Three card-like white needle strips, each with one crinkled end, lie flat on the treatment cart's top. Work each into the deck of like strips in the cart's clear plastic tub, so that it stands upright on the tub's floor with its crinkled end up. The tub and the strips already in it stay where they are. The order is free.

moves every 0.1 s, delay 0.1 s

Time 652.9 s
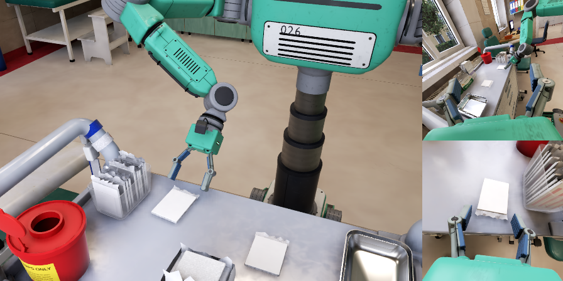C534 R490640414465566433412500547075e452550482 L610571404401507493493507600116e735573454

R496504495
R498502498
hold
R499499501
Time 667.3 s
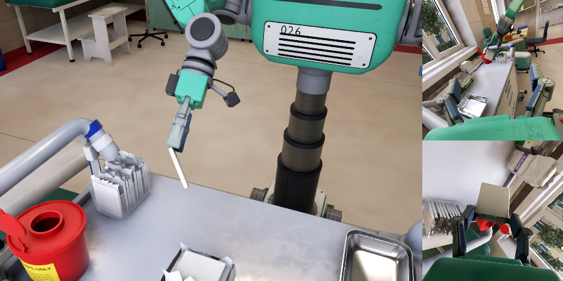C534 R485596390473573437510437423067e466514491 L610571404401507493493507600116e735573454

R459493512514469524500
R459495512514470524500e485502516
R459499513514470524500
R460503513513471522500
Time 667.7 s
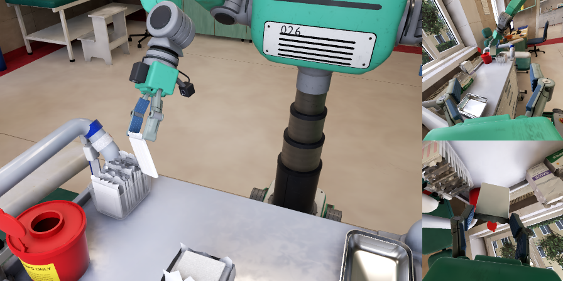C534 R468593394474576441560465428067e460512499 L610571404401507493493507600116e735574454

R464507511511476518500
R469509509508481514500
R480509506505488509500
R489507504503494505500
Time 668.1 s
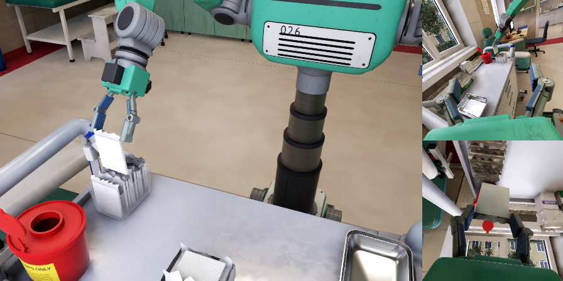C534 R453596398474579444587494451067e454516504 L610571404401507493493507600116e735574454

R495504503
hold
hold
hold
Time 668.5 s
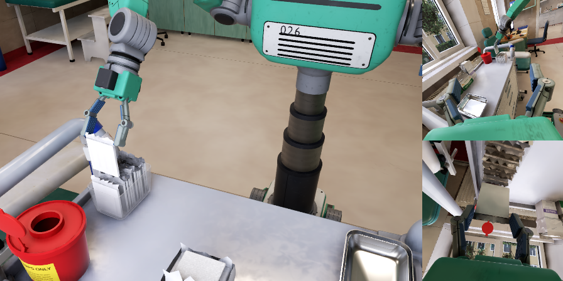C534 R450598399474579445590499456067e453517504 L610571404401507493493507600116e735574455

hold
R500498501
hold
R500498501
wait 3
R500500502
R500502502499499500500
R500506502
